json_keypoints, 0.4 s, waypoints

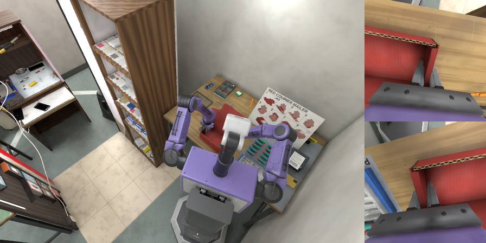R 401 -20 155, 1 0 -100, 43 90 0, 13. L 492 170 165, 1 0 -100, 43 90 0, 13. Base. Camera -334 40 1442, 54 21 -82, 37 -93 0
{"right": {"points": [400.3, -19.3, 275.0, 394.3, -34.4, 154.9, 408.5, -4.7, 155.0]}, "left": {"points": [490.8, 169.9, 284.7, 498.7, 184.8, 164.8, 484.6, 155.2, 164.7]}, "base": [0.0, 0.0, 0.000]}

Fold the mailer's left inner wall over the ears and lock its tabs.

{"right": {"points": [402.7, -20.0, 269.0, 398.0, -30.7, 148.9, 408.3, -8.9, 149.0]}, "left": {"points": [492.1, 167.3, 273.6, 498.4, 180.3, 153.6, 485.8, 153.8, 153.6]}}
